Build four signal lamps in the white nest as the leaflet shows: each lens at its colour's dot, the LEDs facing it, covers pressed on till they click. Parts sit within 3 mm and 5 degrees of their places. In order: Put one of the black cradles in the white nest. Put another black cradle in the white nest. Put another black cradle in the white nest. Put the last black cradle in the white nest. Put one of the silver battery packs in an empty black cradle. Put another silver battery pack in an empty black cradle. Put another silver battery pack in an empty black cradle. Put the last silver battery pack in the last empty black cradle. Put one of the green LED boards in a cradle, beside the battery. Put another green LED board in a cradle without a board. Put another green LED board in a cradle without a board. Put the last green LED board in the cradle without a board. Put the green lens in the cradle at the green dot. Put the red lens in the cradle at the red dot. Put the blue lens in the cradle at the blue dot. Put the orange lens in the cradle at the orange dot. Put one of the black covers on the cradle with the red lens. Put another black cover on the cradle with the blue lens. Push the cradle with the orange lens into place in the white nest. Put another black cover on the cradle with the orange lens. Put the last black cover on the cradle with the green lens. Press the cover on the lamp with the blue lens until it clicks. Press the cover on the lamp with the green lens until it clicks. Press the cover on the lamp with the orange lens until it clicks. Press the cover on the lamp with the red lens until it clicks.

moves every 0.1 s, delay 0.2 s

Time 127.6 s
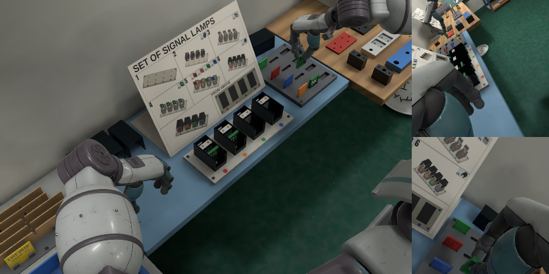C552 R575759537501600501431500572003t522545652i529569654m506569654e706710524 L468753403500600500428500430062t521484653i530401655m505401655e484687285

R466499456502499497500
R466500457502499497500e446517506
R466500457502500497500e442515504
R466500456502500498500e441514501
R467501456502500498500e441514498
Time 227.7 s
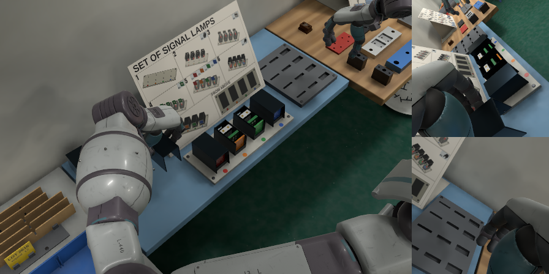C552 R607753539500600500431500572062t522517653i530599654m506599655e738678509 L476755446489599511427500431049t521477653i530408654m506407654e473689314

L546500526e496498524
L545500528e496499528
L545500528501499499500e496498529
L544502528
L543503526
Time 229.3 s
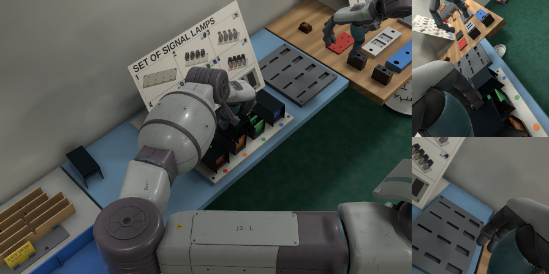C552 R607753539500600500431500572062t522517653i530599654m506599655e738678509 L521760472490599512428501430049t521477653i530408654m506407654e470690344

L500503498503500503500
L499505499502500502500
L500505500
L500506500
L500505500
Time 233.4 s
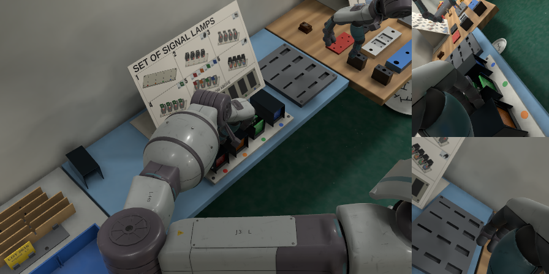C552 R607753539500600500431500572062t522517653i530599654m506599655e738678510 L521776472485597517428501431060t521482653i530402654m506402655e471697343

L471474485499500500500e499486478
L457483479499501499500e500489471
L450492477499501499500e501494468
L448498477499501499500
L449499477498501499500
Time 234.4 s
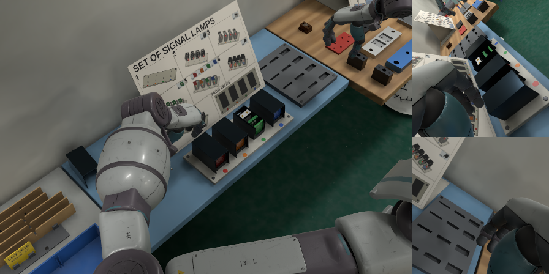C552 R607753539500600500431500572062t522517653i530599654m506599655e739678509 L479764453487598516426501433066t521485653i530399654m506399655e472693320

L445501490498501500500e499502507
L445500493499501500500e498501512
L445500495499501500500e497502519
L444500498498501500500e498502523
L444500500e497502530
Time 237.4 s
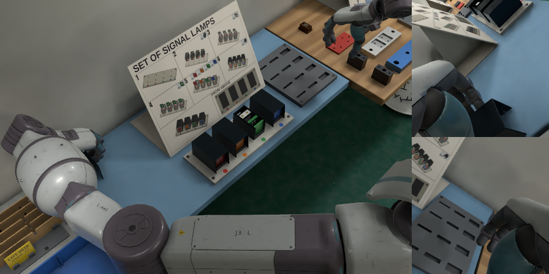C552 R607753539500600500431500572062t522517653i530599654m506599655e738678510 L417780447490599512423500437052t521479653i530407654m506407655e472703349

Lt501483498i499508499m500505499
L500497500t501483497i499510498m500506498
L501486500t501482497i500512498m500508498e498490496
L500471500i500512498e498484493
L501456500e497479491
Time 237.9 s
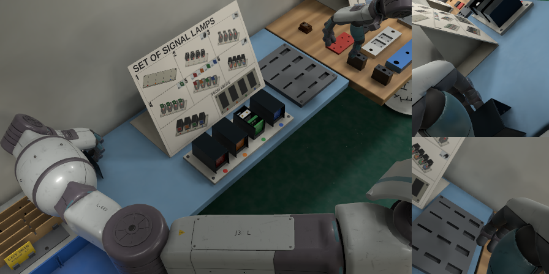C552 R607753539500600500431500572062t522517653i530599654m506599655e738678510 L417779447490599512423500437049t522477653i530407654m505407654e472703349

L505451499e497478488
L520458496e498481474
L537472493e500488461
L548485491e502491455
L553493491501499499500
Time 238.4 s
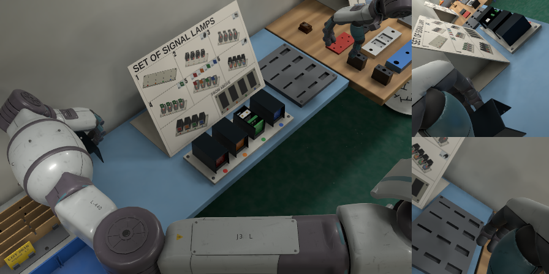C552 R607753539500600500431500572062t522517653i530599654m506599655e738678509 L423758446489599512423499437049t522477653i530408654m505408654e471693341

L555498492501499499500
L555501495500499499500
L555501500500499499500e504498477
L555501505e502495487
L554500511
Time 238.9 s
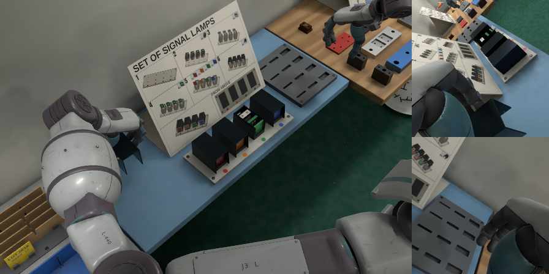C552 R607753539500600500431500572062t522517653i530599654m506599655e738678509 L451755443488599511424499435049t522477653i530408654m505408654e472691320

L553502515500499499500
L551500520
L550500523501499499500e497497515
L548500526
L547500528501499499500
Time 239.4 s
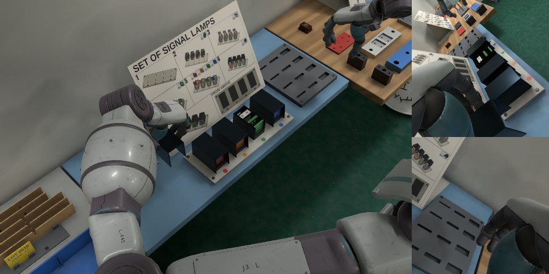C552 R607753539500600500431500572062t522517653i530599654m506599655e738678510 L479755450488599511425499434049t522477653i530408654m505408654e472690319

L547500530e497499530
L546501530500499499500e497497533
L546500530e498497535
L547501529t500482497e499499536
L546499530501499500500e500496537
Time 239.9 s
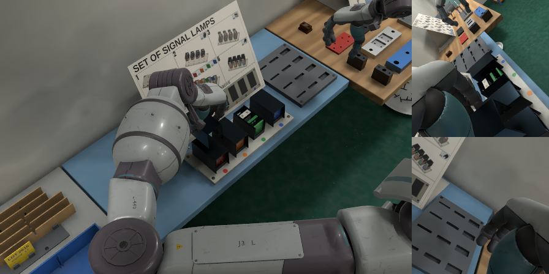C552 R607753539500600500431500572062t522517653i530599654m506599655e738677510 L504756466489599511427499432049t522477653i530408654m505408654e470688333

L546502529
L544502529501499500500
L540505527e505501539
L530509520501499500500e505503530
L520511512e503504517
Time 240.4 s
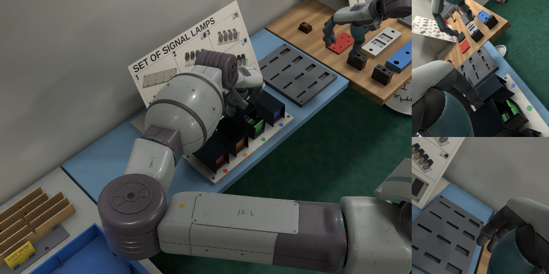C552 R607753539500600500431500572062t522517653i530599654m506599655e738678510 L528756481489599511428499431049t521477653i530408654m505408654e471687354

L509509505e502504509
L502503501
hold
hold
hold
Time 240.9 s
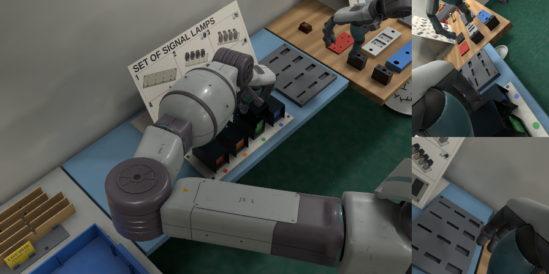C552 R607753539500600500431500572062t522517653i530599654m506599655e738678510 L535760486488599512428500430049t521477653i530408654m505408654e473688364

L500502500
L501503500
L501504500500499501500
L501504500
L500504500500500501500
L500505500
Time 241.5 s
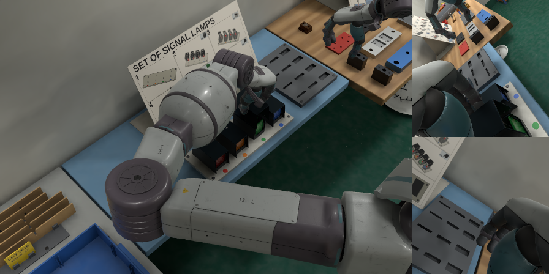C552 R607753539500600500431500572062t522517653i530599654m506599655e738678510 L536761486488599512429499430049t521477653i530408654m505408654e473689364

L500505500
L500506500
L500505500
L500505500
L500505500
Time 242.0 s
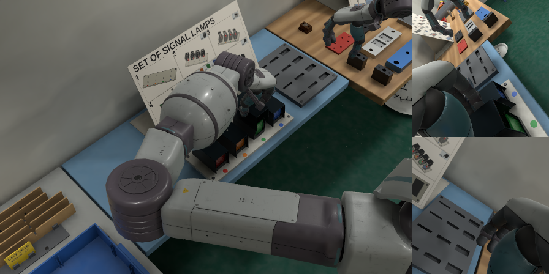C552 R607753539500600500431500572062t522517653i530599654m506599655e738678510 L536764486487599512429499430049t521477653i530408654m505408654e473690364

L500505500
L500505500
L500505500
L500505500
L500505500
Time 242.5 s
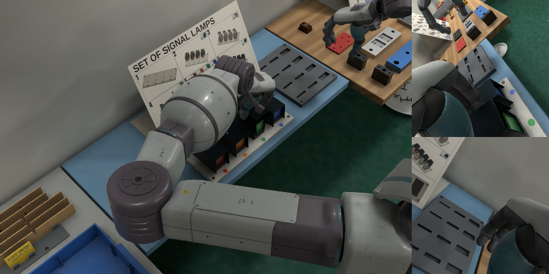C552 R607753539500600500431500572062t522517653i530599654m506599655e738678510 L536767486487598512429499430049t521477653i530408654m505408654e473692364

L500506500
L500506500
L500505500
L500504500e500499501
L500505500e500499501
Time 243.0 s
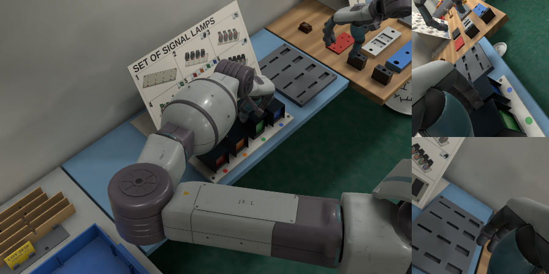C552 R607753539500600500431500572062t522517653i530599654m506599655e738678510 L536770486487599512429499430049t521477653i530408654m505408654e473694364

L500505500
L500506500
L500505500
L500505500
L500505500
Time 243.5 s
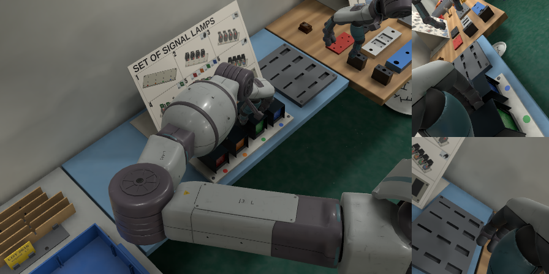C552 R607753539500600500431500572062t522517653i530599654m506599655e738678509 L536772486487598512429499430049t521477653i530408654m505408654e473694365

hold
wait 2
Lt500491498i500506499m500504499
Lt499500500i500501500m500501500
Lt500501500i500499500m500499500
hold
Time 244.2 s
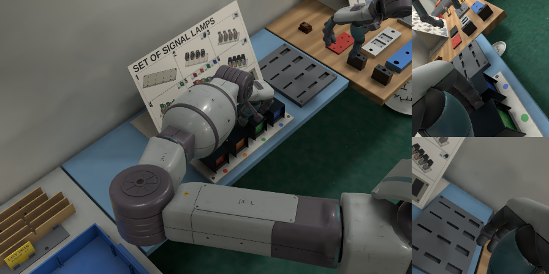C552 R607753539500600500431500572062t522517653i530599654m506599655e738678509 L536774486487598512429499430049t521477653i530408654m505408654e473695365

Li500499500m500499500
Lt500501500i500499500m500499500
Lt500505500i500495500m500495500
Li500494500
Lt500503500i500496500
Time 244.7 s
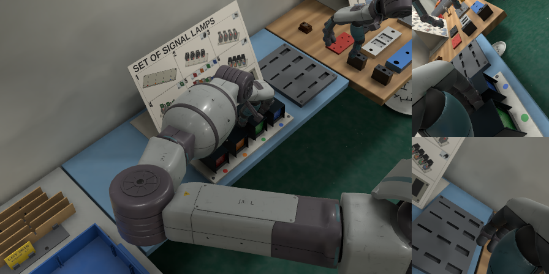C552 R607753539500600500431500572062t522517653i530599654m506599655e738678509 L536774486487598512429499430053t521479653i530406655m505406655e473695365

Lt501500500i500499500
L500495500
L500484500
L504477504499500499500t500496500i500503500m501504500
L511477511497500497500t500492500i500507500m501507500e502488514
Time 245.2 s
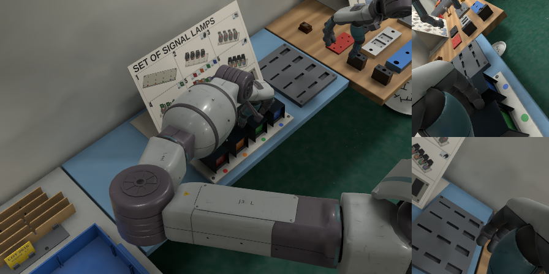C552 R607753539500600500431500572062t522517653i530599654m506599655e738678509 L536774486487598512429499430062t521483653i530401655m505401655e473695365

L518484519496500495500t500489500i500510500m500510500e506492527
L523492526495500494500t500489500i500511500m500511500
L524501527494500494500t500490500i500511500m500511500
L522506526494500494500t500490500i500510500m500511500
L516512519496500495500t500490500i500505500m500506500
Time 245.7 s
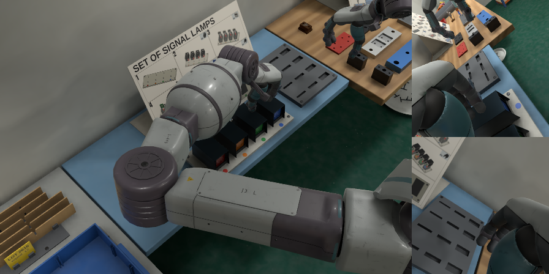C552 R607753539500600500431500572062t522517653i530599654m506599655e738678510 L543764493493600506429500430040t522472653i530412655m506412655e475691374

L508516509t500497500i500505500m500505500e506509512
L501514501t500497500i500504500
L499507499t500497499i500503499m500503499
L500504499t500499500i500501500m500501500
L500503500t500497499i500502499m500502499
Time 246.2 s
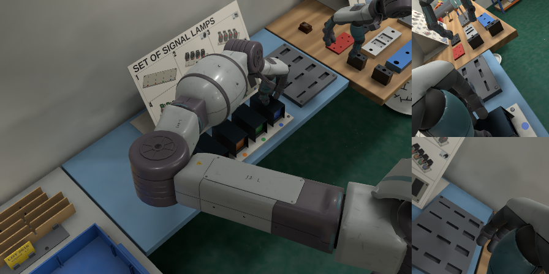C552 R607753539500600500431500572062t522517653i530599654m506599655e738677510 L550771501500600500429500430017t522461654i530423655m506424655e480697385

L500505500t500492498i500505499m500503499
L500505500t499500500i500499500m499500500
L500507500t500496499i500501500m500501500
L500509501t499503501i500498501m500498501
L500511501
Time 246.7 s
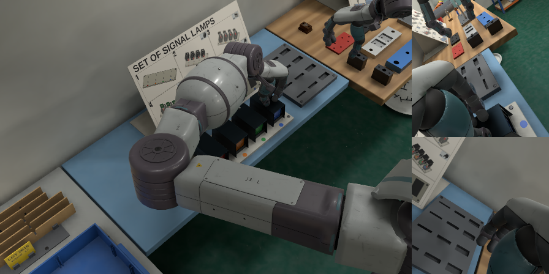C552 R607753539500600500431500572062t522517653i530599654m506599655e738677510 L550772500500600500429500430010t522457652i530427654m506426654e480697385

L499513501t499503501
L499513500i500498501
L499514500t499503501
Li500497501
Lt499504501
Lt499504502i500496501
L499507500t499506502i500494501m500497500
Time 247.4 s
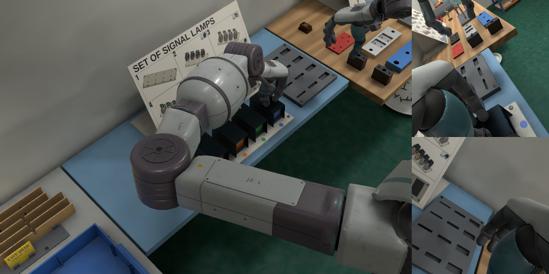C552 R607753539500600500431500572062t522517653i530599654m506599655e738677510 L550772501500600500429500430012t522458653i530426654m506425655e480698386

L499495499t499507502i500493502e498495498
L492488493i500494501m500499500e494491488
L481486482t500503500i500499500e490492475
L473491472t501498499i500502499e488496466
L470497469t501497499i500503499e489500464
L474504476e492503470
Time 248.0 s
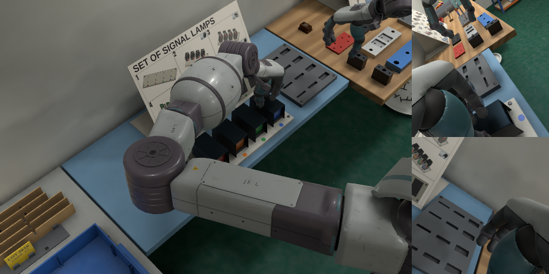C552 R607753539500600500431500572062t522517653i530599654m506599655e738678510 L543768494500600501429500430022t521464654i530420655m506423655e476695377

L483510485
L492514493
L497509498
L500506500
L500506500
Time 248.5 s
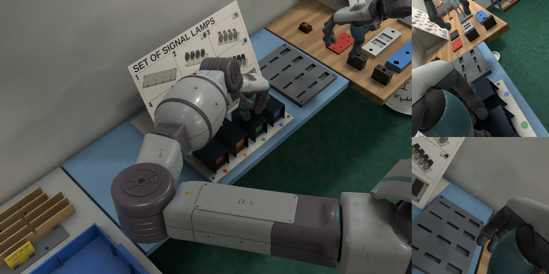C552 R607753539500600500431500572062t522517653i530599654m506599655e738677509 L535771486500600501429501430019t521462654i530422655m506423655e474697367

L500508500
L500510500
L500511500
L500513500
L500514500t501500500
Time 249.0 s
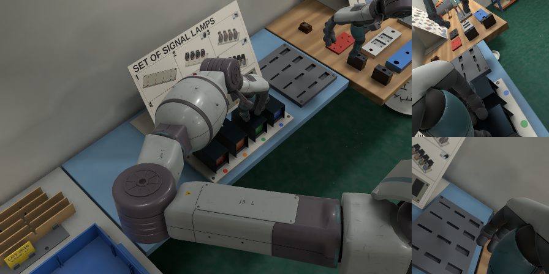C552 R607753539500600500431500572062t522517653i530599654m506599655e738677510 L535772486500600500429500430018t521461653i530423654m506423655e474697367

L500514499
Lt501500500
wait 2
L499504498t501502501i500498501m500498500
L496495495e498495494
L487492486t501503501e495493482
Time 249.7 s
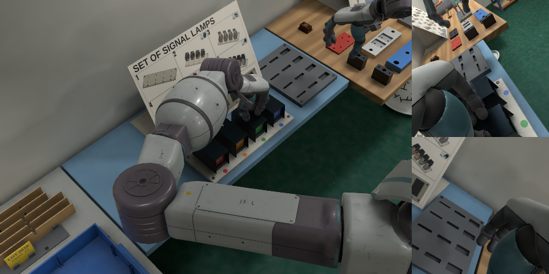C552 R607753539500600500431500572062t522517653i530599654m506599655e738677510 L535772487500600500429500430018t521461653i530423654m506423655e474698368

L478491478e494495472
L474496473e495499468
L474500475e496500470
L479505481t500500499e498503478
L486508488e499503485
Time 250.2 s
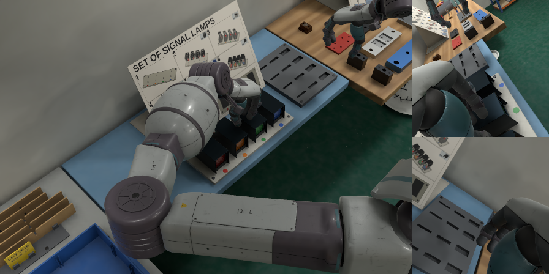C552 R607753539500600500431500572062t522517653i530599654m506599655e739678509 L527769478500600501429500430022t522463654i530421655m506421655e472696357

L494507494
L498507498i500500499
L500505500
L500507500
L500509500
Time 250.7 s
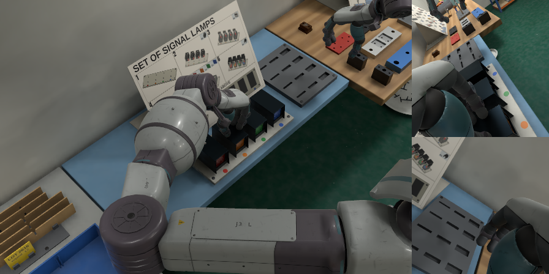C552 R607753539500600500431500572062t522517653i530599654m506599655e738677510 L521772472500600501429501430022t522464653i530421655m506421655e471697350

L500511500t500496499i500503499m500502499
L500513500t500491498i500506499m500503499
L500514500t501487497i500509498m500504498
L500515500t502485497i500509498m500504499
Lt502488497i500505498m500502499
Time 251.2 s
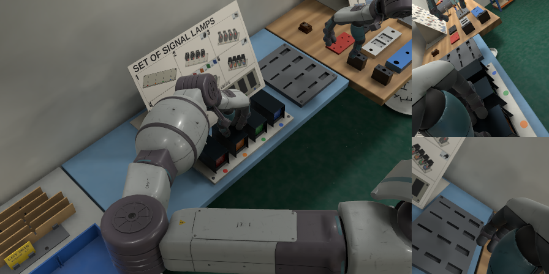C552 R607753539500600500431500572062t522517653i530599654m506599655e738677510 L521772472500600500429500430020t521463652i530422654m506423654e472697350

Lt500504502i500492502m500496502
Lt500506503
L502512501t500509502i500491502m500494501
L499504499t500508502i500492502m500495501
L495495496i500493502
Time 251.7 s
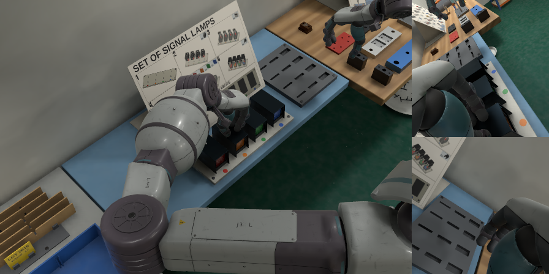C552 R607753539500600500431500572062t522517653i530599654m506599655e738677510 L521772472499600500429499430017t521461653i530424653m506422654e471697350

L486491487t501508502i500493502e498495482
L478492478t500501500i500499500e498494473
L475496473t500498499i500502499m500501499e499497469
L475499474t500497499m500501500e500498470
L479505480
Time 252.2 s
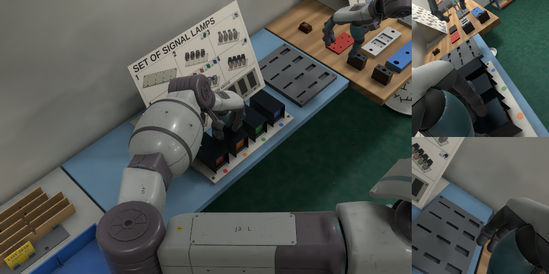C552 R607753539500600500431500572062t522517653i530599654m506599655e738678510 L515770467500600500429500430030t521468654i530417655m506418655e471695343

L486508487t500499500i500501500
L493508494
L498506499
L500506500
L500507500
